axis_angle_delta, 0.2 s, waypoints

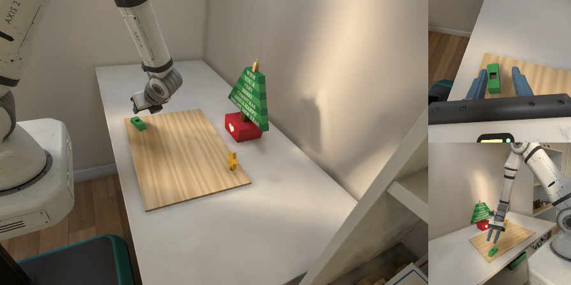R 405 203 83, -19 67 -72, 96 28 0, 41. Base. Camera 276 -553 529, 39 69 -61, 90 -43 9

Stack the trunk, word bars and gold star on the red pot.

position: -1.9 0.7 -2.2; rotation: 0.44 0.52 0.74 0.4
base: 0.0 0.0 0.0
